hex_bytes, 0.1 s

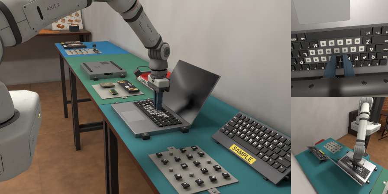R 54 421 1128, 0 100 -1, -38 1 93, 15. Base. Camera 1256, 0 32 95, 100 -1 0

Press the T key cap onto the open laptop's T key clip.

800800800800800800E81800800800
